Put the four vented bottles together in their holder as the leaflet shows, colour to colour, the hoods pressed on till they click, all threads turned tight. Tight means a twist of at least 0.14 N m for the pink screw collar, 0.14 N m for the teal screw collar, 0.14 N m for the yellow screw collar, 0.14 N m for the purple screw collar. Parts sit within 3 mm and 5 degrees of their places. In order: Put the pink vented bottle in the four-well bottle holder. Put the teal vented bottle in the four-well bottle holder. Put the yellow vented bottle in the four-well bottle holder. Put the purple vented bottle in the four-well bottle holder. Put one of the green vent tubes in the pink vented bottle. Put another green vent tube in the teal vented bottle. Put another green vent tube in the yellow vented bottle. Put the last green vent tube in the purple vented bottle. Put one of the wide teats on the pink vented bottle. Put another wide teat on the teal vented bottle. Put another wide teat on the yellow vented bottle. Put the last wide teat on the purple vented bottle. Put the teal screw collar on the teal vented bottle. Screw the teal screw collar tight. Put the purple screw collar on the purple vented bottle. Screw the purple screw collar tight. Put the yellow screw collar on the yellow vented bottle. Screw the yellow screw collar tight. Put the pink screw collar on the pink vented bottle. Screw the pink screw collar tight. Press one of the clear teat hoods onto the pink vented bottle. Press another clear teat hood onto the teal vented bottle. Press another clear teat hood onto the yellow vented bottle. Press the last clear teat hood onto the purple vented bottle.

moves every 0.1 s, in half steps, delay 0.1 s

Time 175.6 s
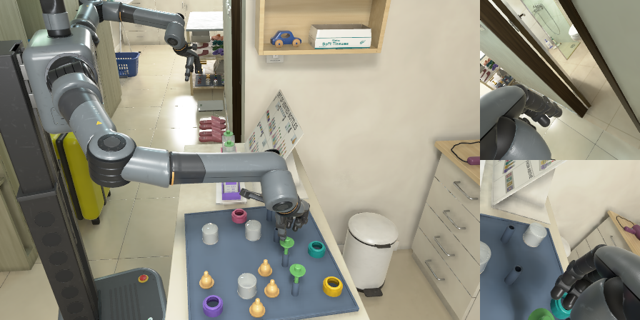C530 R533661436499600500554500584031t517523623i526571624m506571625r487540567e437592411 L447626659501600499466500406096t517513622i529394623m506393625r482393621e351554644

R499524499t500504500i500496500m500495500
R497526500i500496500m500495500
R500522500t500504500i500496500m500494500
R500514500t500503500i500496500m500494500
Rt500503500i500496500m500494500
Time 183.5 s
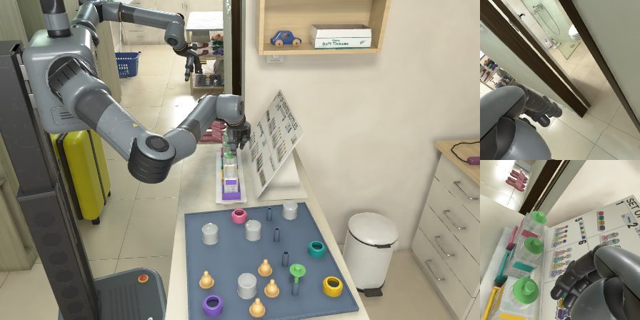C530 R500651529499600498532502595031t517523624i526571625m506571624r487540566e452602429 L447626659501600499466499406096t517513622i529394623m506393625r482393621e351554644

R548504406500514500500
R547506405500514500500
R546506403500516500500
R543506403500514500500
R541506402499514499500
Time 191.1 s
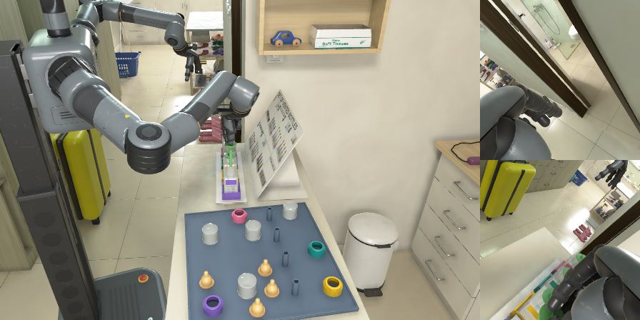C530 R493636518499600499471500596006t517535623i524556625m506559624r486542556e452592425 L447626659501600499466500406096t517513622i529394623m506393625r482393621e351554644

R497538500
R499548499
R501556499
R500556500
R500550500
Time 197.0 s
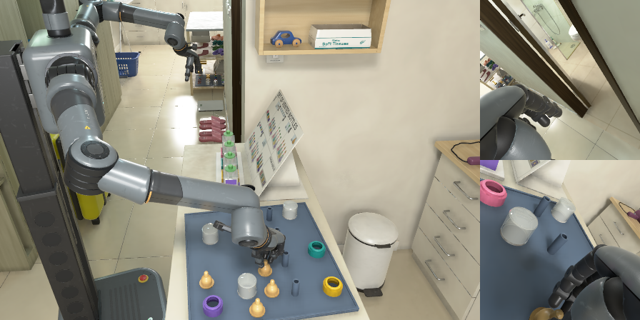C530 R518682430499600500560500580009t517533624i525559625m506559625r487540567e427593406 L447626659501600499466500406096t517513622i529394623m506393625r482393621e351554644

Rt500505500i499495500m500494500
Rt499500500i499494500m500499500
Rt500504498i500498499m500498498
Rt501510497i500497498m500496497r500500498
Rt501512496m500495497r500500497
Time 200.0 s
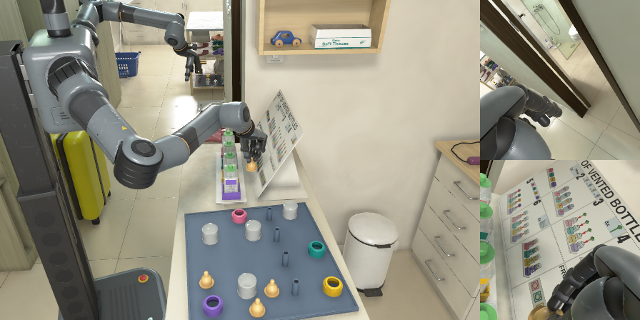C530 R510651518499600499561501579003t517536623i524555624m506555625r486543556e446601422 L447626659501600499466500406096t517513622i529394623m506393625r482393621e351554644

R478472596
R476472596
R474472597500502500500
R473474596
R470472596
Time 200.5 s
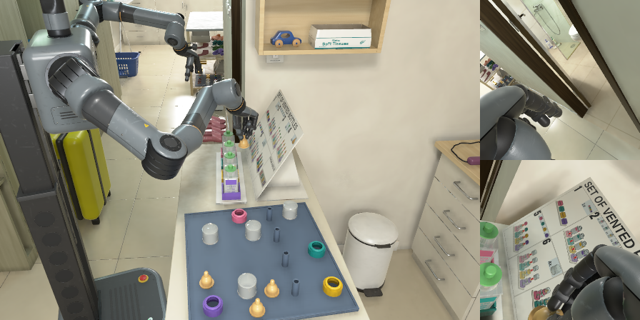C530 R503644545499600499562501578003t517536623i524555624m506555625r486543556e456606441 L447626659501600499466500406096t517513622i529394623m506393625r482393621e351554644

R470474593
R469476594
R467480596
R466492597
R464508593
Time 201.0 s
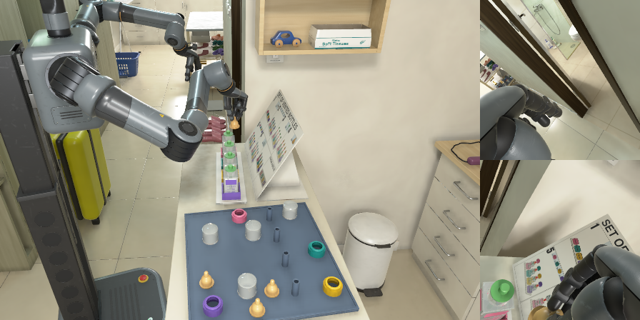C530 R495638572499600499562501578003t517536623i524555624m506555625r486543556e463608464 L447626659501600499466500406096t517513622i529394623m506393625r482393621e351554644

R469532574t501510497i500495499m500494498
R478550552t501511496m500493497e491512542
R488550525t501513496i500494498e491512520
R498538507
R500522500t501510497i500495498m500494497
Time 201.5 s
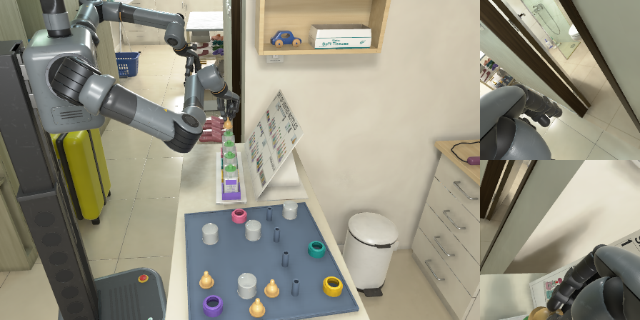C530 R488648587500600498562502578002t517536623i524555624m506555625r486543556e461610479 L447626659501600499466500406096t517513622i529394623m506393625r482393621e351554644

Rt501508498i500496499m500495498
hold
hold
R501500499497500500500t501509497
R500504497494500500500
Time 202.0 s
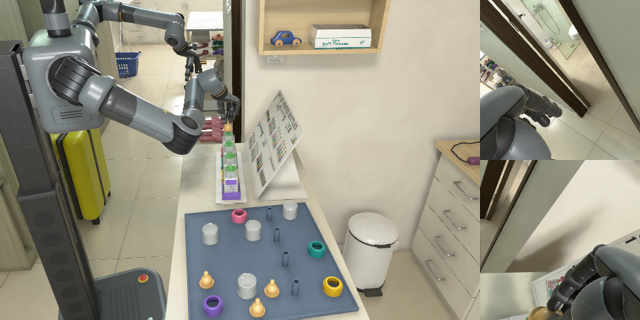C530 R488650587500600499562501578003t517536624i524555625m506555625r486543556e460611479 L447626659501600499466500406096t517513622i529394623m506393625r482393621e351554644

R500508497494500500500
R501510499
R500512500
R500512500
R500510500
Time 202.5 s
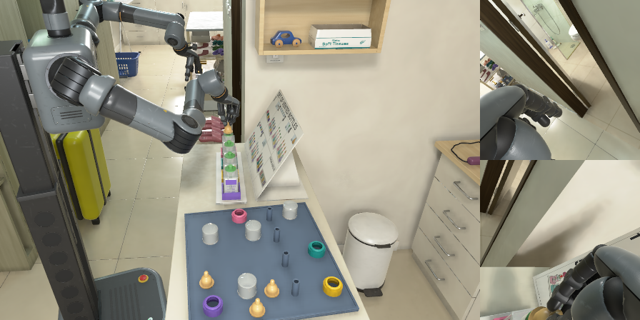C530 R489652587500600495562504578003t517536623i524555625m506555625r486543556e460611480 L447626659501600499466500406096t517513622i529394623m506393625r482393621e351554644

R499508499
R499508499
hold
R500502500
hold
hold
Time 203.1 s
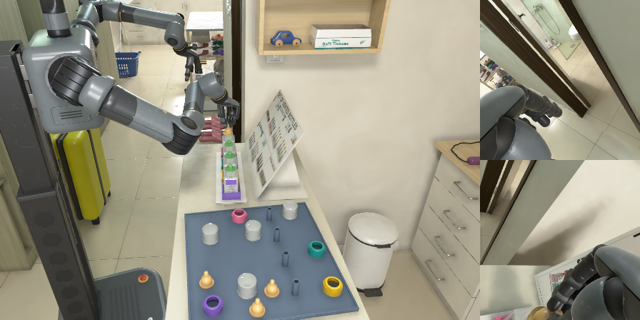C530 R489654587500600495562504578004t517535624i524556625m506555625r486543556e460612480 L447626659501600499466500406096t517513622i529394623m506393625r482393621e351554644

R500500500t500504499i500498499m500497499
Rt500501500i500500501m500499500
Rt500499500i500501500m500501500
Rt500499500i500502500m500502500
R500500500t500498499i500503499m500503499
Rt500497500i500503500m500503500
Rt500492500i501509500m500510500r500498504
R500496500i501509500m500510500r500497506
R500482500500504500500m500507500r500498507
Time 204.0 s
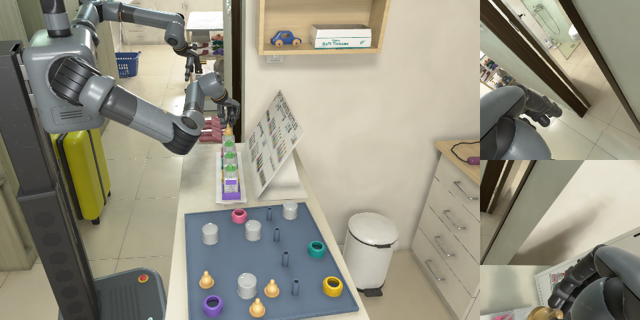C530 R489654587500600495562504578014t517531623i525561625m506561625r486542557e460612480 L447626659501600499466500406096t517513622i529394623m506393625r482393621e351554644

R500466494500510500500r500499506
R505462468501516499500r500500504
R511470437500520497500r500500503
R516486413499524499500e498506435
R519500401500526500500e493508423
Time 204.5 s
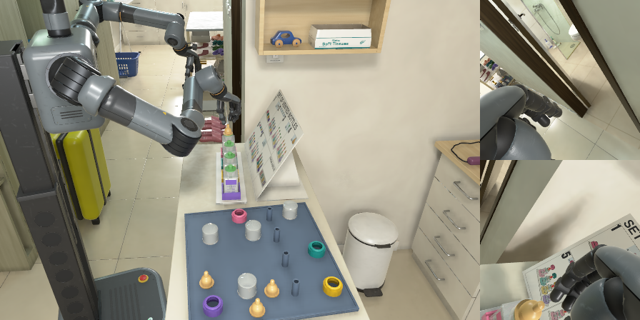C530 R490647580500600496570503571025t517526623i525567625m506568625r487540566e460612475 L447626659501600499466499406096t517513622i529394623m506393625r482393621e351554644

R519510399500526500500e484510421
R519514399500526500500e479510420
R517518400500528500500e475508425
R517518400500528500500
R517518400499526499500
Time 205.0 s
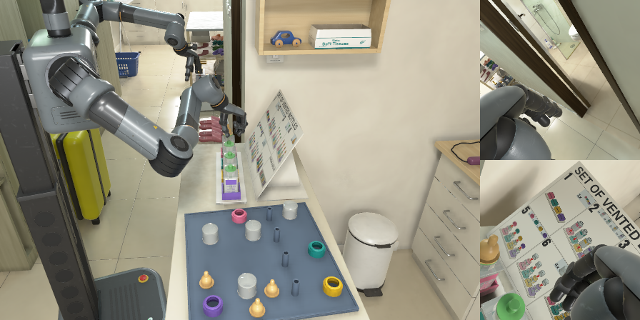C530 R495649553500600497586501551025t517526623i525567625m506568625r487540567e456615453 L447626659501600499466499406096t517513622i529394623m506393625r482393621e351554644

R519516401499526499500
R519516401499526501500
R517518400499526501500e466486433
R517518400500526500500e464482434
R519516401500526500500e463482441
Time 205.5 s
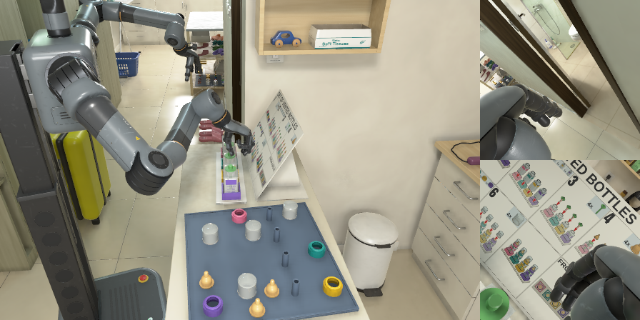C530 R500653525500600497596501528025t517526623i525567625m506568625r487540567e446614434 L447626659501600499466499406096t517513622i529394623m506393625r482393621e351554644

R519516401499526499500e461480446
R519516401499526499500e461478448
R519516401500526500500e463476453
R517516400500528500500e463474455
R519516401500528500500
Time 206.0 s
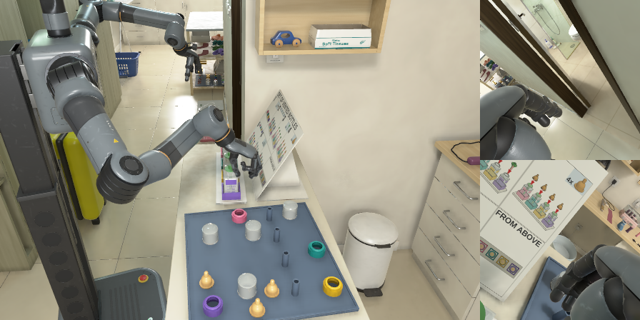C530 R505658497500600497600501503025t517526623i525567625m506568625r487540567e436608418 L447626659501600499466499406096t517513622i529394623m506393625r482393621e351554644

R519518401500526500500
R517518403499526499500
R517516400499526499500e471472473
R517516400500526500500e474472475
R519516401500526500500e476480481
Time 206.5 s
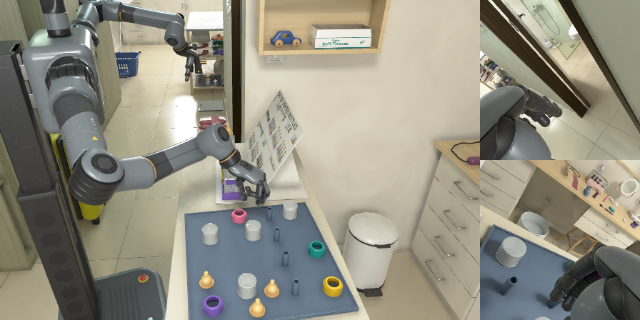C530 R511662470500600498597500478025t517526623i525567625m506568625r487540567e426601409 L447626659501600499466500406096t517513622i529394623m506393625r482393621e351554644

R519516401500526500500e479482484
R519516401500526500500e482484487
R519516401499526499500e485488490
R519518401499528499500e490490493
R517518403500526500500e494498497
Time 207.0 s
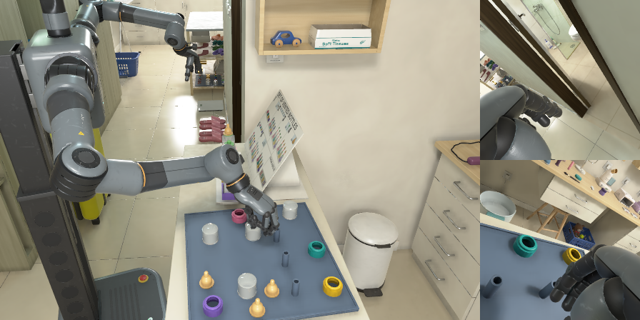C530 R516667442499600499589500454025t517526623i525567625m506568625r487540567e421596404 L447626659501600499466500406096t517513622i529394623m506393625r482393621e351554644

R519518404500526500500e494504500
R516522413500524500500e500508503
R514522422499520499500e501510504
R509524446499516499500
R506522469499512499500
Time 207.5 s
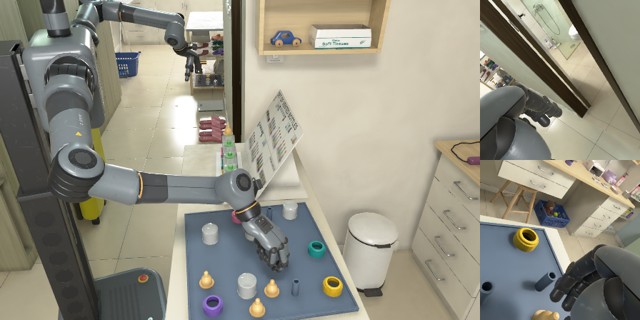C530 R521672417499600499576500435025t517526623i525567625m506568625r487540567e420596404 L447626659501600499466500406096t517513622i529394623m506393625r482393621e351554644

R503510486
hold
R497500500500500500500
hold
R500502500t500503500i500497500m500496500
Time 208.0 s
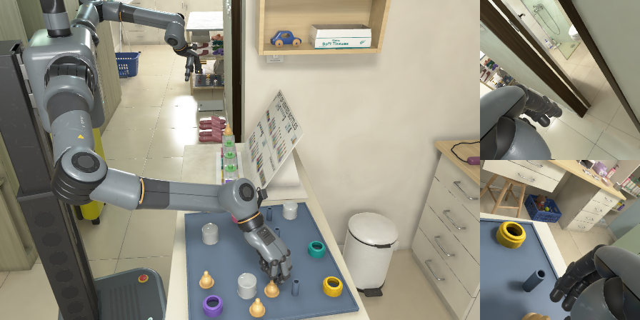C530 R522675413500600499572500431025t517526623i525567625m506568625r487540567e420599405 L447626659501600499466500406096t517513622i529394623m506393625r482393621e351554644

R501514501t500505500i499495500m500494500
R501528501i499495500m500494500
R501532501t500504500i499494500m500494500
R500528500t500504500i499494500m500494500
R500516500t500504500i499494500m500494500
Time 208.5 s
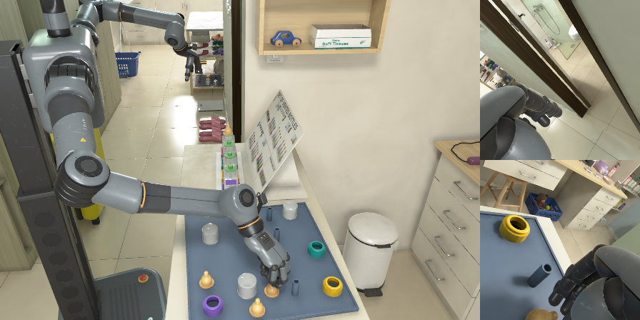C530 R522680413499600499572500431014t517531623i525562625m506561625r487540567e421602407 L447626659501600499466500406096t517513622i529394623m506393625r482393621e351554644

Rt500504500i499494499m500494499
R499500501t500504500i499494499m500494499
Rt500502499i500498499m500498499
Rt501508497i500497499m500497498r500500498
Rt501513496i500495498m500496497r500500497
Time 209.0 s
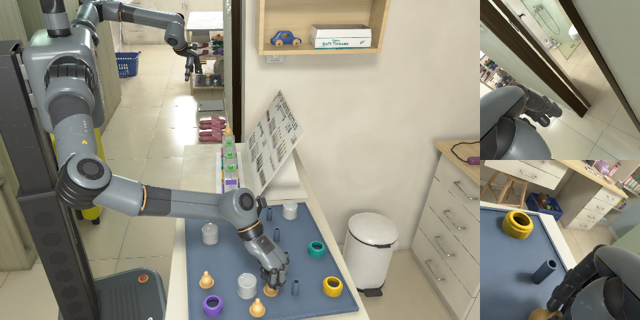C530 R522682413500600499572500431004t517533624i524555625m506554625r487540567e421603408 L447626659501600499466500406096t517513622i529394623m506393625r482393621e351554644

Rt501513496m500495497r500500497
Ri499493497m500494497r500500497
Rr500500497
Rr500500497
Rr500500497
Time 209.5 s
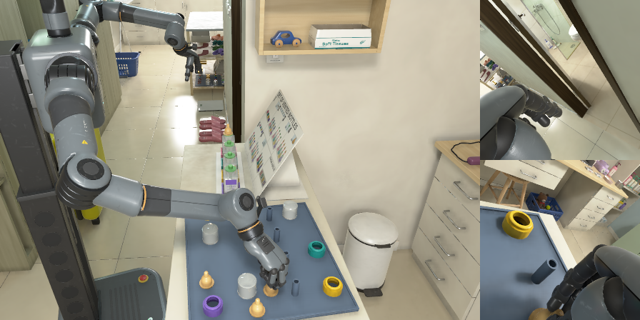C530 R522682413500600499572500431002t517536623i524555624m506554624r487540562e421603408 L447626659501600499466500406096t517513622i529394623m506393625r482393621e351554644

hold
R500496500r500501497
R501484507500494500500
R501470518500488500500
R498462544500482500500r500501499
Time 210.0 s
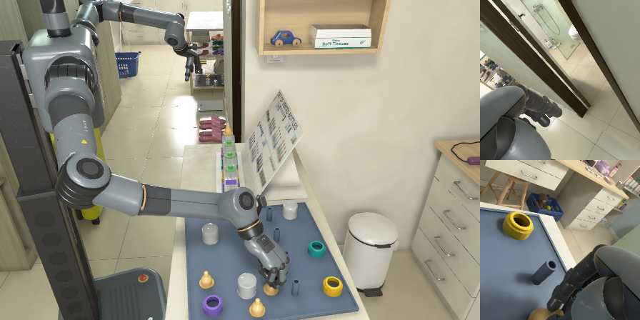C530 R522681414500600499573500432002t517536623i524555624m506554624r487541558e421602407 L447626659501600499466500406096t517513622i529394623m506393625r482393621e351554644

R499458568500476500500e504474490
R498462588500472500500e509478494
R500466598500470500500
R497472600501468501500
R495474602501468501500
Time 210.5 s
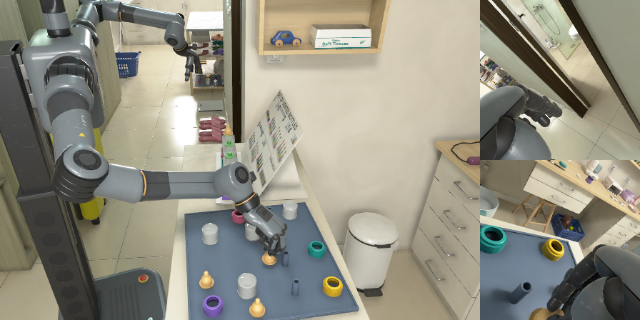C530 R521671433500600499587499451002t517536623i524555624m506554624r487542557e422597405 L447626659501600499466500406096t517513622i529394623m506393625r482393621e351554644

R494476600500470500500
R492476602500468500500
R490476602501468501500e524502510
R487476599501470501500
R487474599500470500500
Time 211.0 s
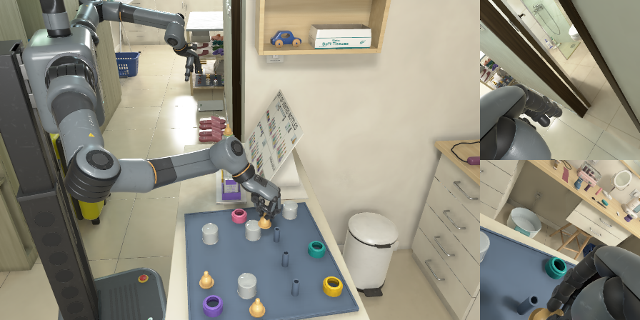C530 R519664461499600498598500479002t517536623i524555624m506554624r487542557e427599408 L447626659501600499466500406096t517513622i529394623m506393625r482393621e351554644

R485476600503468500500
R484476599503468500500
R483476600500470500500
R481476599500470500500e536512532
R480476597501470501500
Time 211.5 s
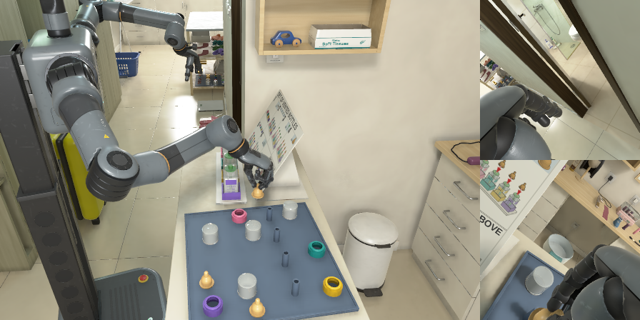C530 R515658489500600499600500508002t517536623i524555624m506554624r487542557e435603415 L447626659501600499466500406096t517513622i529394623m506393625r482393621e351554644

R477476597501468501500
R474476597500468500500
R474474597501470499500
R473474599503470500500
R471476597501470501500
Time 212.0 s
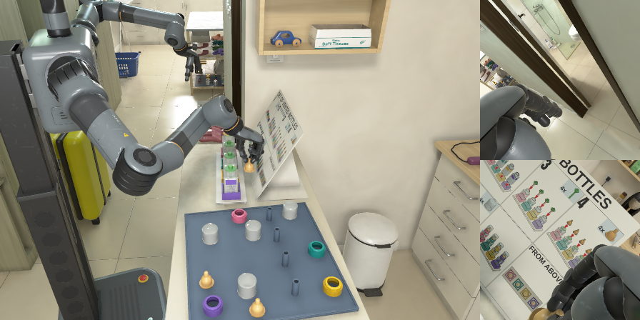C530 R508651516500600499593501537002t517536623i524555624m506554624r487542557e445607426 L447626659501600499466500406096t517513622i529394623m506393625r482393621e351554644

R470478596500470500500e539504552
R467478596500468500500
R466478594501468501500
R464482593501470501500
R464488593501470499500
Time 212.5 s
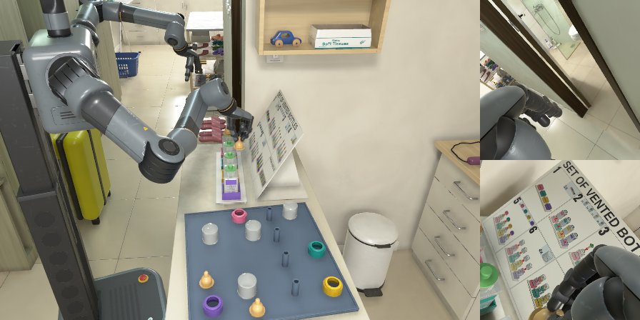C530 R499645543499600499577501563002t517536623i524555624m506554624r487542557e455609442 L447626659501600499466500406096t517513622i529394623m506393625r482393621e351554644

R466502586501472499500
R469516572501474501500
R479524545501482501500
R491526520501488499500
R499518504
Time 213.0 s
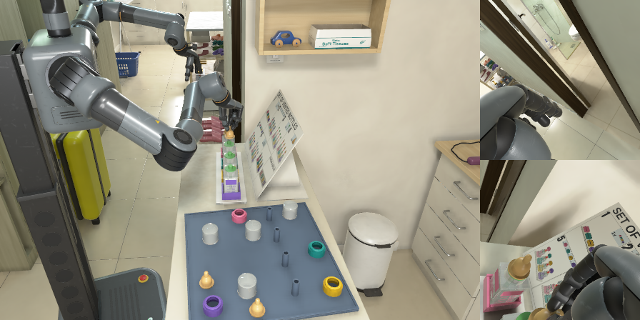C530 R491647564499600498560502580002t517536623i524555624m506554624r487542557e460611457 L447626659501600499466500406096t517513622i529394623m506393625r482393621e351554644

hold
hold
hold
R497506500503500500500
R496510499504500499500
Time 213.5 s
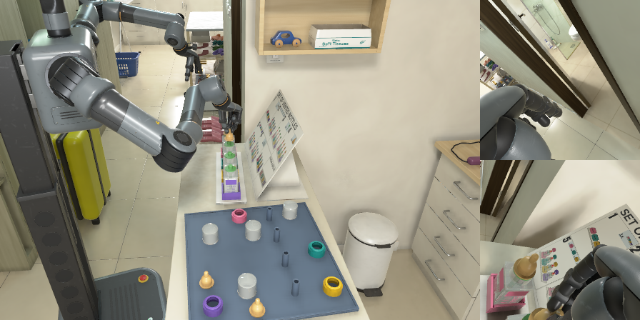C530 R491649564500600499558501582002t517536623i524555624m506554624r487542557e459612457 L447626659501600499466500406096t517513622i529394623m506393625r482393621e351554644

R497512497t500512496i500494498m500495498r500501500
R499512499
R500512500
R500512500
R499512499
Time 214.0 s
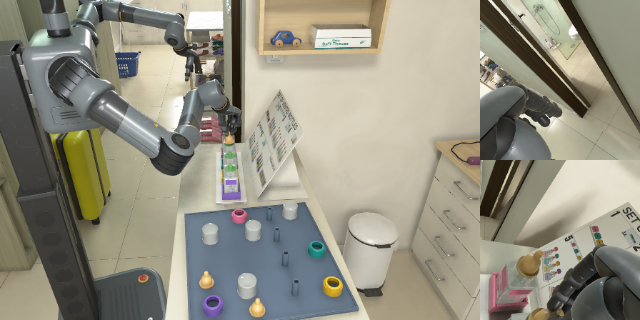C530 R490652564501600501558499582002t516536623i524555624m506554625r486543557e458613456 L447626659501600499466500406096t517513622i529394623m506393625r482393621e351554644

R499510499
R500506500
R500504500
hold
hold
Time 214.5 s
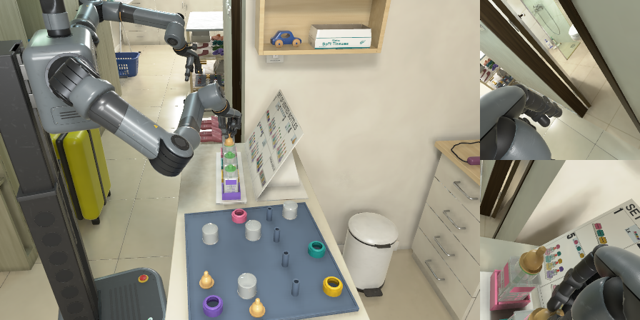C530 R490654564501600501558499582002t516536623i524555624m506554625r486543557e457614456 L447626659501600499466500406096t517513622i529394623m506393625r482393621e351554644

Rt501509497i500495498m500496498
R500500500t500503499i500498499m500499499
Rt500499500i500501500m500501500
Rt500499500i500501500m500501500
Rt500498500i500502500m500502500
Rt500498500i500502500m500503500
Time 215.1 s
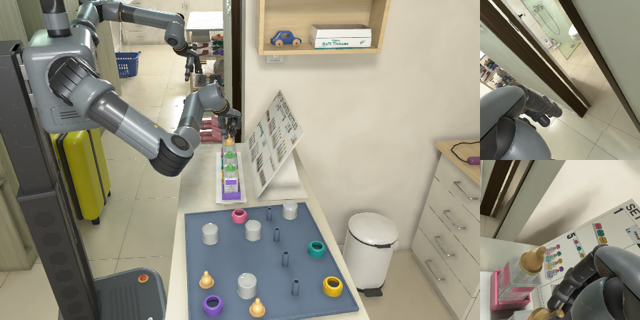C530 R490654564501600501558499582005t517534623i524556624m506556625r486543557e457614456 L447626659501600499466500406096t517513622i529394623m506393625r482393621e351554644

Rt500494500i501508500m500508500r500499501
R500496500t500492500i501511500m500511500r500499505
R500480500500506500500t500494500i501508500r500497507e508490500
R500464494500510500500t500498500m500504500r500498507
R503464466500516500500r500499505
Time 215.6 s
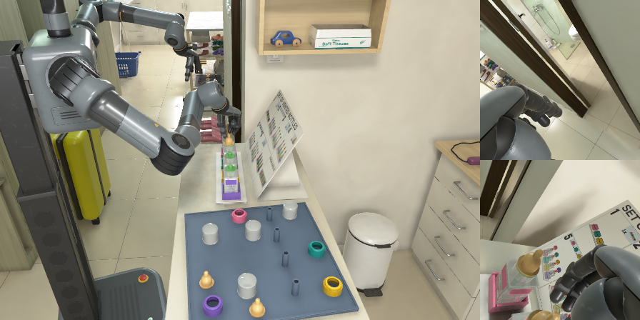C530 R490652564501600501560499580024t516526623i525567624m506567624r487540563e458613456 L447626659501600499466500406096t517513622i529394623m506393625r482393621e351554644

R508470434500522500500
R512486411499526501500
R510502401500528503500
R512512397500528503500t500499500
R512516400499528501500
